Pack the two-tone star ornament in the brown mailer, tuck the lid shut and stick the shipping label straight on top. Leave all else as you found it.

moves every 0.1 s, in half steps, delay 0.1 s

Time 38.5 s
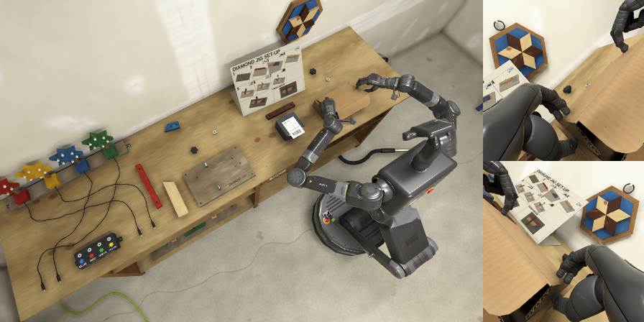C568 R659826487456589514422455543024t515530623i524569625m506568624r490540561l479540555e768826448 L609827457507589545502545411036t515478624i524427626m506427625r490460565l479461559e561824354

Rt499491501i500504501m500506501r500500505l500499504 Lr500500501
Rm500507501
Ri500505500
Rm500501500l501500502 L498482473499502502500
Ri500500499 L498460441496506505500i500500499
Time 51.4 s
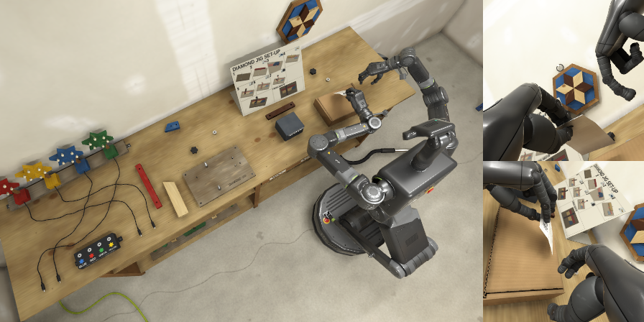C568 R663814489491600500401491509048t515516625i524578625m507578626r490540566l479539559e748813461 L636812469464553577522585452000t515460623i523450625m506447625r490457556l478458551e585809390

L503502499
R501496498
hold
hold
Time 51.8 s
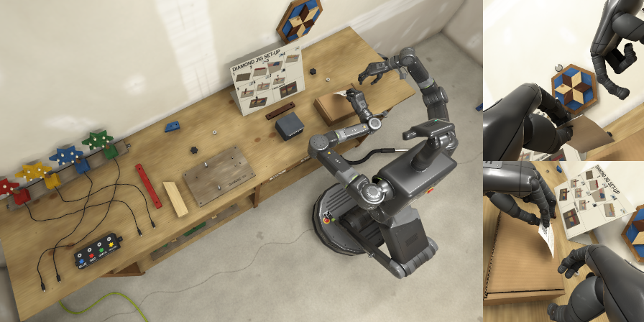C568 R663814489491600500401491509048t515516625i524578625m507578626r490540566l479539559e748813461 L636812470464553577522585452000t515460623i523450625m506447625r490457556l478458551e585809390

hold
hold
L497496497
hold
hold
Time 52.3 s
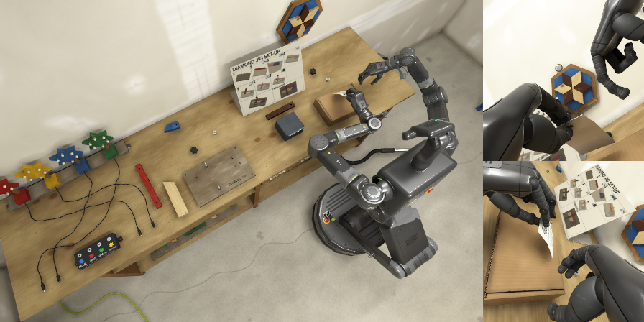C568 R664814489491600500401491509048t515516625i524578625m507578626r490540566l479539559e748813461 L636812470464553577522585452000t515460623i523450625m506447625r490457556l478458551e585809390

L500498496
hold
hold
R475500492501498492500 L499522502503486493500
R451504487502494486500 L501546503505476487500
